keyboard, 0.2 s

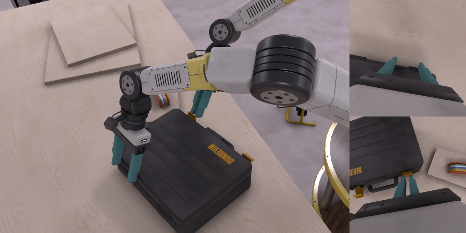R -8 753 839, -37 89 -28, -60 0 80, 12. L -217 747 623, -31 92 -23, -62 -1 79, 70. Camera 843, -7 67 74, 99 10 0

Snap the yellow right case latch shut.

R> x1 L> x1
